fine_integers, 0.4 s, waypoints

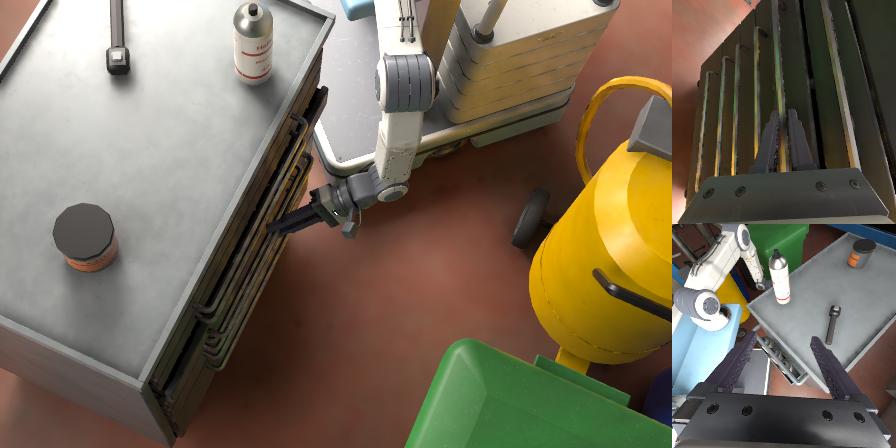R 618 -11 535, -12 73 -67, 99 0 -17, 80. L 602 540 35, 89 -5 -44, 39 -38 84, 12. Camera 857 1172 1999, -18 -29 -94, -93 35 7
61754,-1098,53534,-17476,-16226,-5860,8000,60248,54000,3540,18838,12189,11270,1184

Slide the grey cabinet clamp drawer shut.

61788,-1145,53526,-17474,-16224,-5858,8000,61769,52538,3423,18862,12053,11198,19
